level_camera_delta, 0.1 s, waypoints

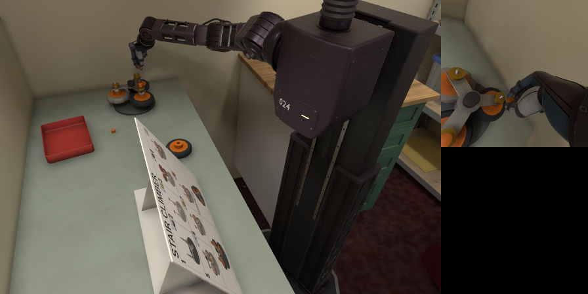R -309 603 1195, 0 100 0, -65 0 76, 6, tips 14 29 104, 20 48 105, 5 47 105, -8 36 47, -18 35 43. Base. Camera 746, 2 65 76, 100 -2 0

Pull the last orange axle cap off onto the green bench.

R569556499499501500494t501515495i498492497m499495498r500500500l501499501 B500500500
